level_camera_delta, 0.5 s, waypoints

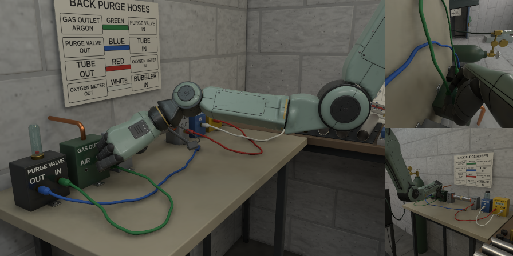R -216 302 804, -65 63 42, -54 0 -84, 2, tips 23 40 129, 24 69 131, 8 54 76, -14 52 67. Base. Camera 1207, 0 25 97, 100 1 0

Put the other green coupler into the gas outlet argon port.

R494500504500501500498t501510495i502490495m500500501r500500500 B500500500
